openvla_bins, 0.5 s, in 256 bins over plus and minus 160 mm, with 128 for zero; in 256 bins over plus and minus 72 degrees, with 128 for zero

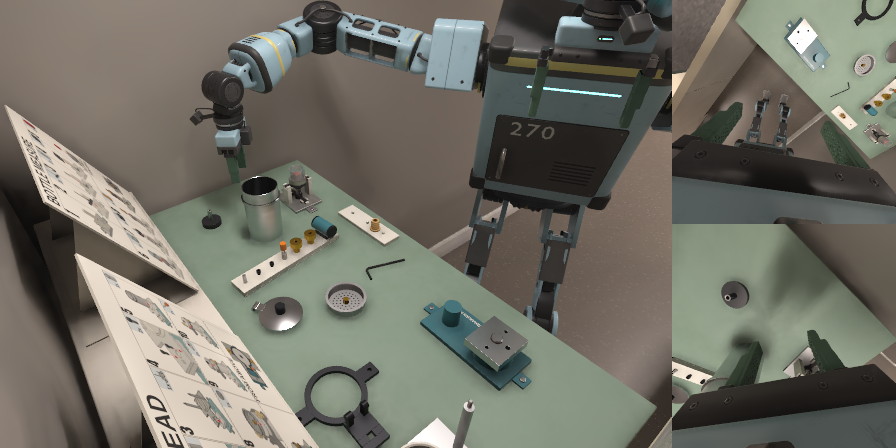R -243 -134 1104, 4 79 61, 4 -61 79, 64. L 350 -161 635, 2 80 61, -93 -21 31, 110. Camera 666, -3 -79 -61

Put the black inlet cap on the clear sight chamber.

90 163 110 126 84 94 148 128 128 128 128 128 128 255
